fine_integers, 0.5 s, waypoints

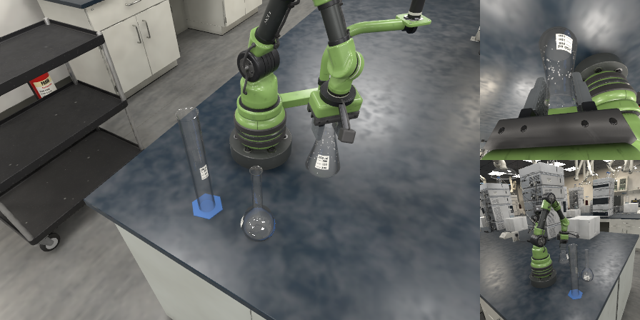R 158 119 969, -17 0 -98, 0 -100 0, 39. Camera 695 -164 1446, -71 10 -69, 20 98 -7
15845,11912,96928,-31273,-51,2746,3903

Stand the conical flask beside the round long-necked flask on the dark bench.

32945,5096,96425,-31267,-55,2732,2936
